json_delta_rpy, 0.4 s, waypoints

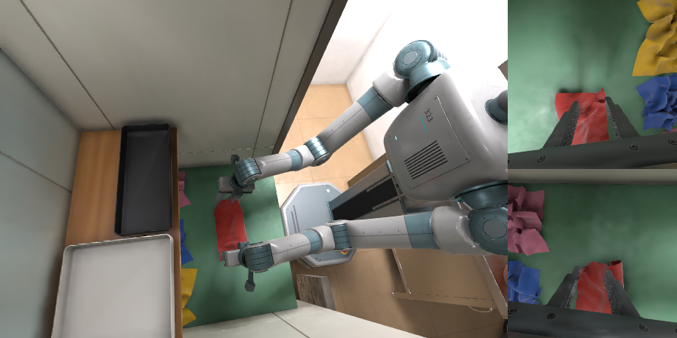R 659 -36 858, 27 5 -96, -96 1 -27, 49. L 656 185 860, 26 -12 -96, 97 4 26, 52. Base. Camera 696 257 1850, -16 -38 -91, -98 13 12

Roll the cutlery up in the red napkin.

{"right": {"position": {"x": -44.4, "y": -8.7, "z": 7.8}, "rotation": {"roll": -0.6, "pitch": 4.7, "yaw": 0.0}, "grip": 0.49}, "left": {"position": {"x": -47.1, "y": 6.9, "z": 6.3}, "rotation": {"roll": -0.2, "pitch": 3.6, "yaw": -0.4}, "grip": 0.52}}
